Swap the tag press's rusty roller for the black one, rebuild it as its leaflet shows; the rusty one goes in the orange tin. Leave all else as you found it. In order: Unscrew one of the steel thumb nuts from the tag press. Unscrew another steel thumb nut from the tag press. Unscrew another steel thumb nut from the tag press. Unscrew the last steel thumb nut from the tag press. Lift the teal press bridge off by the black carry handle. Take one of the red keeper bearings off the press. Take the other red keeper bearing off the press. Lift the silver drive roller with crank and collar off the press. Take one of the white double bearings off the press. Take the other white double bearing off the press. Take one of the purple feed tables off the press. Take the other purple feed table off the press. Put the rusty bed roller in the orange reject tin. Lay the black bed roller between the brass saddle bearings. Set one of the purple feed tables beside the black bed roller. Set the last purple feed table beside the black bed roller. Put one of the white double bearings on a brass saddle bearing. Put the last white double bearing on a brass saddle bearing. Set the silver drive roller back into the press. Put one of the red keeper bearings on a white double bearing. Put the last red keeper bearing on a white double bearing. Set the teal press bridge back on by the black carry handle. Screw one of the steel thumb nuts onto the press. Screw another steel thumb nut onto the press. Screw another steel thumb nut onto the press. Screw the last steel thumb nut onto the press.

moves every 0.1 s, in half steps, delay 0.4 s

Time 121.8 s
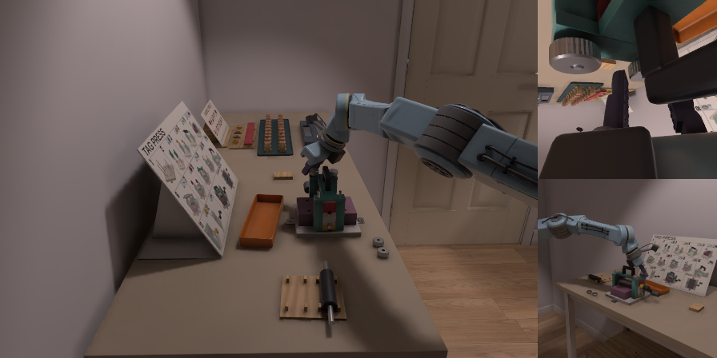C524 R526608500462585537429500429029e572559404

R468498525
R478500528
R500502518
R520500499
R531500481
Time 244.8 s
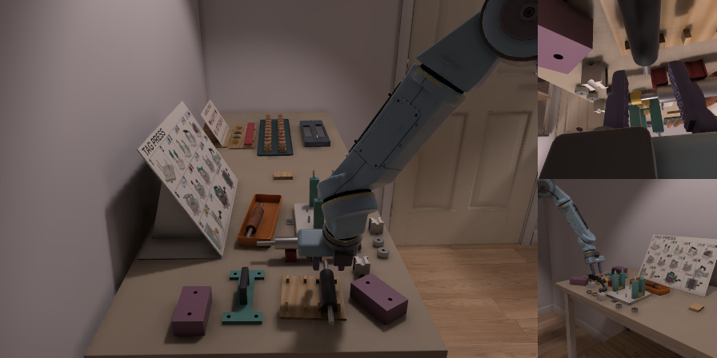C524 R530625413502593537400500504036e576513380

R494508501
hold
R498502501
R498500501500500500464
hold
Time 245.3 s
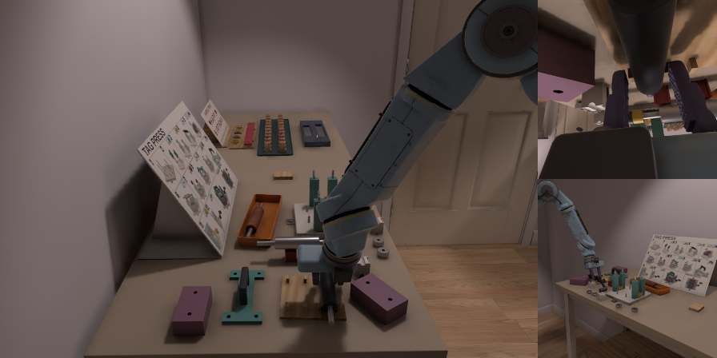C524 R530632412502593537400500504036e572518380

hold
hold
hold
R502500499
hold
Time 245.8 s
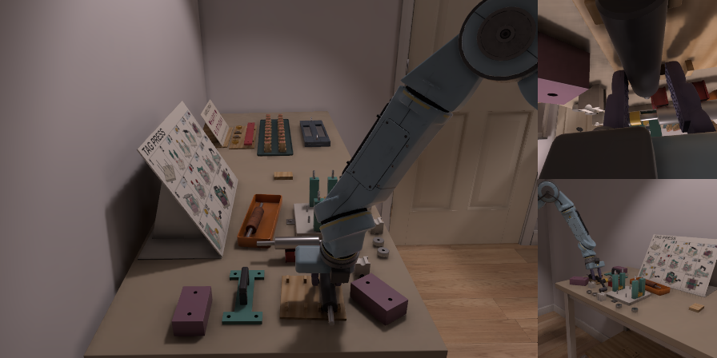C524 R529633412502593537400500504033e571518381

hold
hold
R500478500
R499456503
R501442520
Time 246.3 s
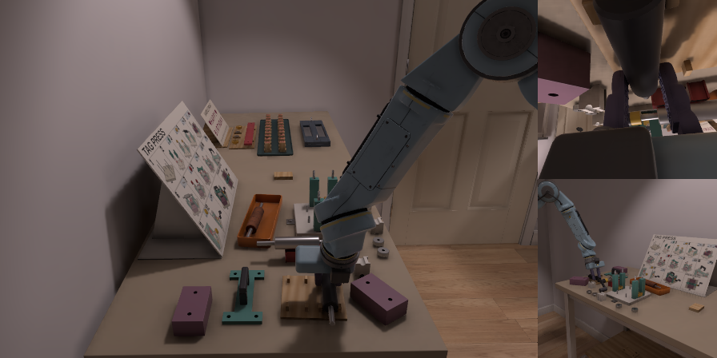C524 R529633412502593537400500504027e571518380

R504436540
R505436564
R508440581498498501500
R507446592
R509450596
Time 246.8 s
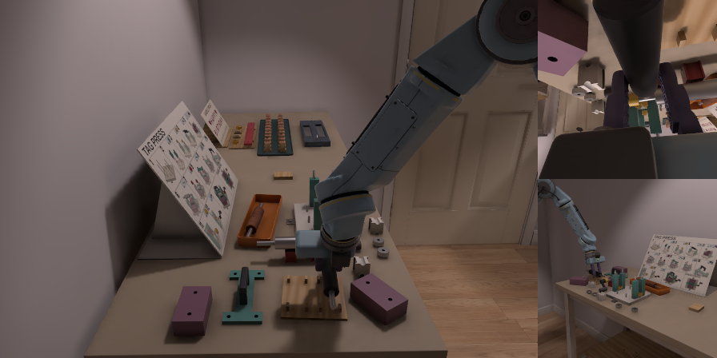C524 R529625414502593538400500504027e575514380

R509456596501498502500
R510462598
R511468599
R511470604500498500500
R509476605
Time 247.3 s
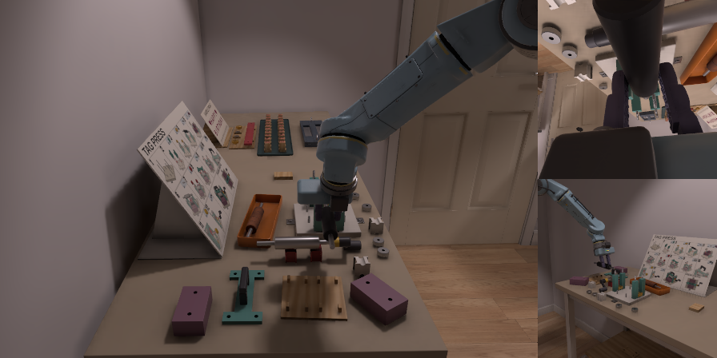C524 R531608438501593537400500503027e587512388

R510482602
R510496602500498500500
R510512593
R507532568
R504544540
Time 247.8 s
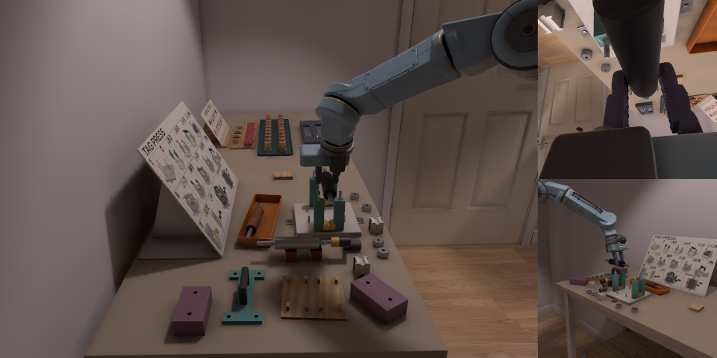C524 R534600466501593537400500501027e591520399

R503546519
R500540504
R499522498
hold
hold
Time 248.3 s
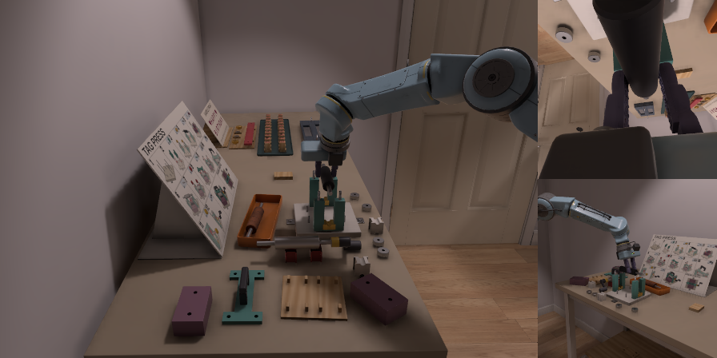C524 R536607485501593537400501501027e589538408

hold
R499498498
hold
R499498498
R499498498
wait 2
R500520500
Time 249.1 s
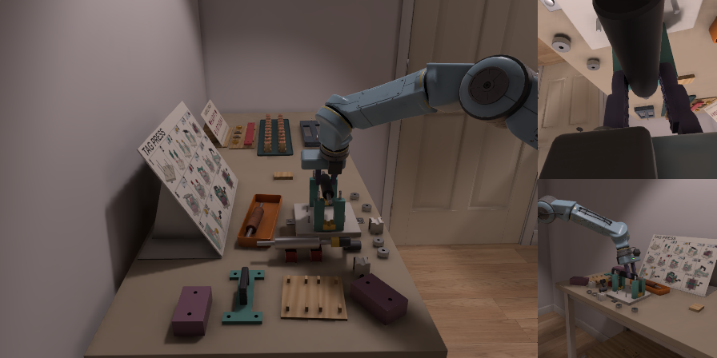C524 R536612485501593537400500501027e589541409

R502542499501500502500
R500552500e504526513
R502548499
R502530499
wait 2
R500498500
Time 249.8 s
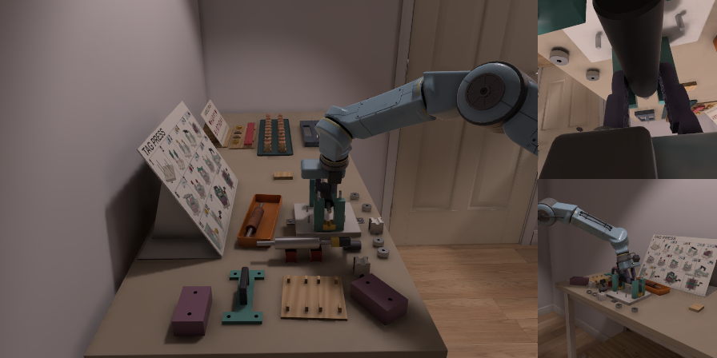C524 R536618485500593538400500500027e589545411

hold
R500500500
R500502500
R500506500
R500508500
R500510500
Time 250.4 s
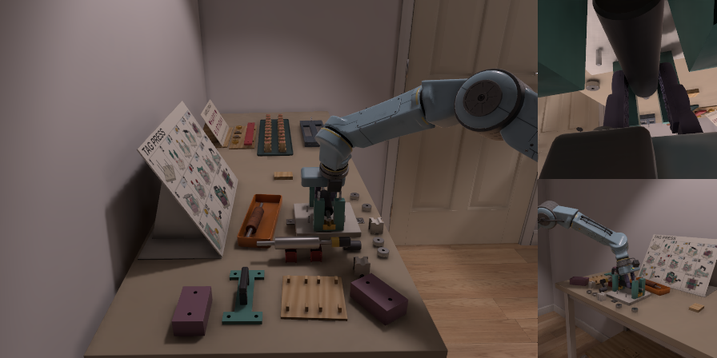C524 R536623485500593538400500500027e589547412

R500510500
R499508498
R499508498
R502510499
R502510499
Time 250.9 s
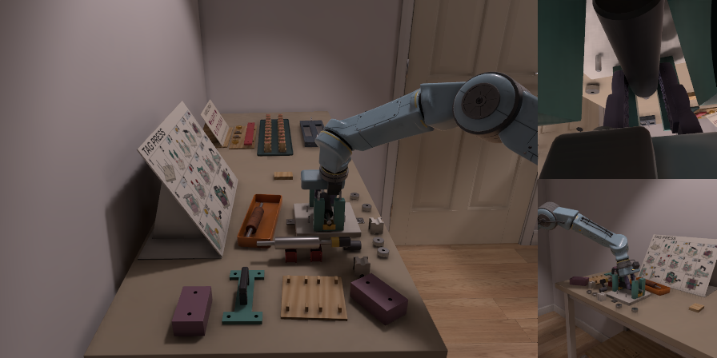C524 R536625485500593538400500500027e589548412

R500506500
hold
hold
hold
R500502500500500500510
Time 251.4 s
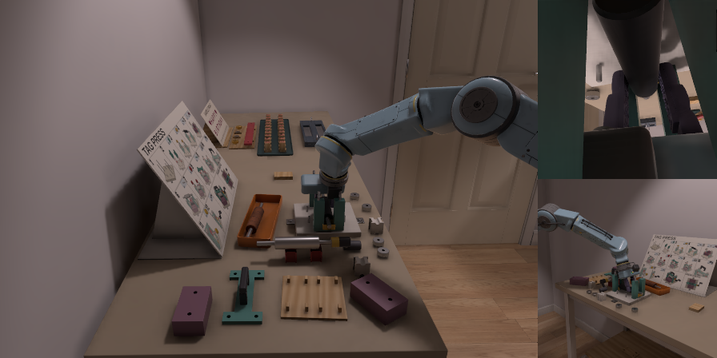C524 R536628485500593538400500500027e588549412

R500502500500500500509
hold
hold
hold
hold
R504498498
